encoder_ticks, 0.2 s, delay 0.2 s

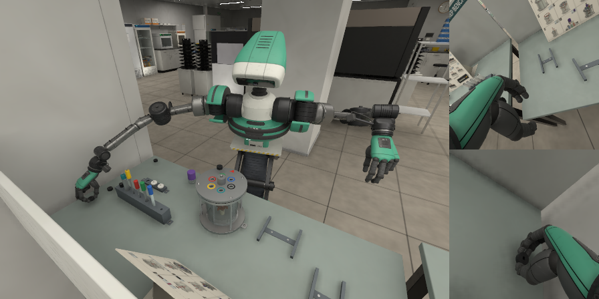R joints 86 70 -103 47 101 -31 5, 541 -686 27, 1 -1 -100, 88 -48 1, 16, tips 15 33 123, 23 63 124, 6 65 125, -10 43 56, -22 42 51. L joints 120 122 -86 132 90 -77 11, 340 440 263, 0 -1 -100, -100 -1 0, 46, tips 15 -16 124, 24 -77 125, 6 -77 125, -10 -40 66, -22 -39 60. Torso joints 214. Base. Camera 1032 128 703, -82 -26 -51, -29 96 -1
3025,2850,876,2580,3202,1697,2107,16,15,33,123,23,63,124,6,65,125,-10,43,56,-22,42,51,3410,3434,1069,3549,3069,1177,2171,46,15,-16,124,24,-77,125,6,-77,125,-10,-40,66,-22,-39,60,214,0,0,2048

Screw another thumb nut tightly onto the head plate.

3090,2925,932,2740,3184,1616,1978,1,16,51,117,22,55,122,6,55,121,-11,43,56,-22,42,51,3410,3434,1069,3549,3069,1177,2171,46,15,-17,124,24,-77,125,6,-77,125,-10,-41,66,-21,-39,60,214,0,0,2048
